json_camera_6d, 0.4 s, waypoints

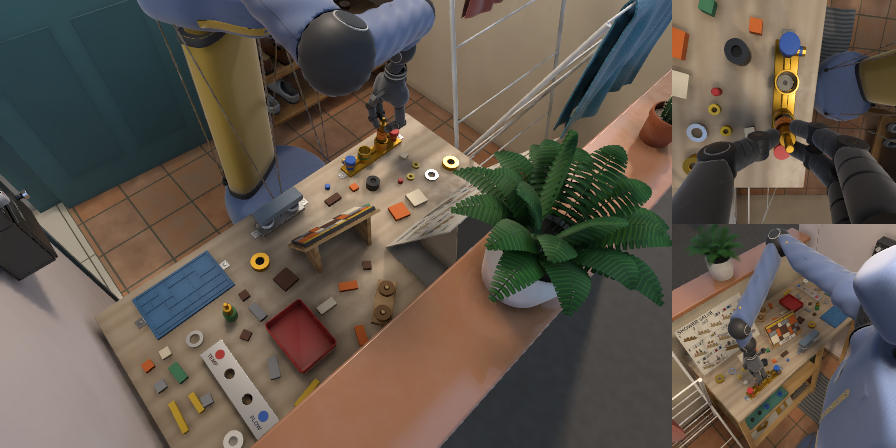R 147 -303 1265, -5 51 86, -66 -66 35, 10, tips 0 -16 176, 15 16 178, -15 16 177. Base. Camera 1009, 1 -55 -84
{"arm": {"position": [0.147, -0.303, 1.265], "rotation": [-0.747, 0.551, -0.371, -0.662, -0.661, 0.352], "gripper": 0.010, "thumb": [0.000, -0.016, 0.176], "index": [0.015, 0.016, 0.178], "middle": [-0.015, 0.016, 0.177]}, "base": [0.000, 0.000, 0.000]}

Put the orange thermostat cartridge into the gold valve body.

{"arm": {"position": [0.146, -0.301, 1.269], "rotation": [-0.741, 0.557, -0.374, -0.668, -0.663, 0.338], "gripper": 0.000, "thumb": [0.000, -0.006, 0.171], "index": [0.015, 0.008, 0.175], "middle": [-0.015, 0.008, 0.174]}, "base": [0.000, 0.000, 0.000]}
